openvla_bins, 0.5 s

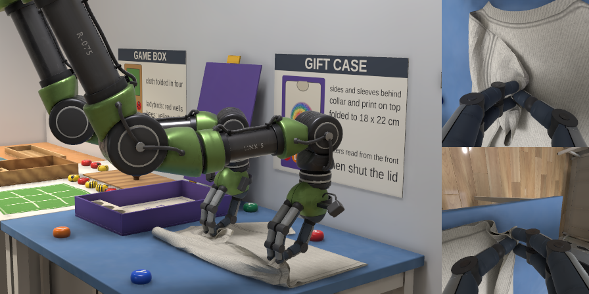R 105 196 1272, -50 83 -25, -59 -54 -60, 0, tips 0 -8 145, 12 4 147, -12 3 147. L -18 183 1566, -40 90 -16, 65 40 65, 0, tips 0 6 145, 12 -4 146, -12 -5 147. Base. Camera 454, 0 -99 -16

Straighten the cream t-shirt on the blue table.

139 132 136 116 126 144 1 128 128 128 128 128 128 128 128 128 128 128 128 128 128 128 0 128 128 128 128 128 128 128 128 128 128 128 128
